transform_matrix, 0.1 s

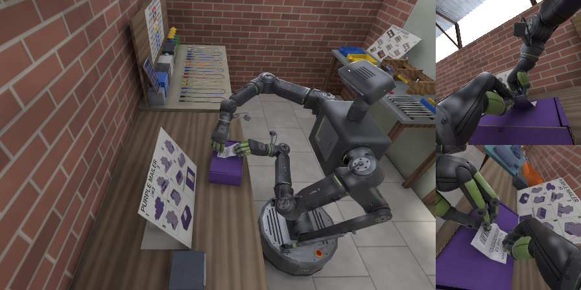R 551 -76 92, 8 1 -100, 27 96 3, 0, tips 15 44 123, 21 52 125, 5 50 125, -12 51 122, -27 53 109. L 473 -61 117, 88 -13 -47, -48 -29 -83, 0, tips 15 -43 123, 21 -52 126, 4 -57 124, -12 -56 121, -27 -51 109. Base. Camera 610 758 905, -4 -73 -68, -100 1 4
right matrix: -0.959 0.272 0.081 0.551 0.274 0.962 0.009 -0.076 -0.075 0.031 -0.997 0.092; gripper: 0.000; thumb: 0.015 0.044 0.123; index: 0.021 0.052 0.125; middle: 0.005 0.050 0.125; ring: -0.012 0.051 0.122; little: -0.027 0.053 0.109
left matrix: 0.030 -0.483 0.875 0.473 -0.948 -0.291 -0.128 -0.061 0.316 -0.826 -0.466 0.117; gripper: 0.000; thumb: 0.015 -0.043 0.123; index: 0.021 -0.052 0.126; middle: 0.004 -0.057 0.124; ring: -0.012 -0.056 0.121; little: -0.027 -0.051 0.109
base: 0.000 0.000 0.000

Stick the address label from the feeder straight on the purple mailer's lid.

right matrix: -0.959 0.272 0.078 0.546 0.273 0.962 0.005 -0.076 -0.074 0.027 -0.997 0.100; thumb: 0.016 0.053 0.120; index: 0.020 0.047 0.123; middle: 0.005 0.048 0.124; little: -0.027 0.054 0.109
left matrix: 0.058 -0.555 0.830 0.474 -0.951 -0.284 -0.124 -0.060 0.304 -0.782 -0.545 0.112; thumb: 0.018 -0.051 0.120; index: 0.020 -0.042 0.122; middle: 0.005 -0.054 0.123
